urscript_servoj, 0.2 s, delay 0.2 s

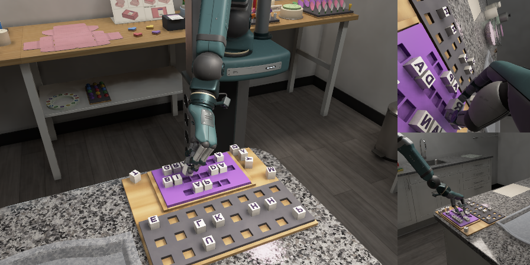R joints 32 30 118 -15 -41, 535 -307 63, 2 -47 -88, 100 -1 3, 8, tips 16 29 125, 16 61 126, 7 43 68. Torso joints 682. Base. Camera 1143 -484 561, -80 26 -54, 31 95 0
servoj([0.5548, 0.5190, 2.0663, -0.2593, -0.7069])
rq_move(234)
set_thumb([0.016, 0.029, 0.125])
set_index([0.016, 0.061, 0.126])
set_middle([0.007, 0.043, 0.068])
set_torso([0.682])
set_base([0.000, 0.000, 0.0000])

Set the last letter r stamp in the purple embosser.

servoj([0.5582, 0.5568, 2.0519, -0.2636, -0.6890])
rq_move(255)
set_thumb([0.017, 0.033, 0.124])
set_index([0.016, 0.057, 0.125])
set_base([0.000, 0.000, 0.0001])
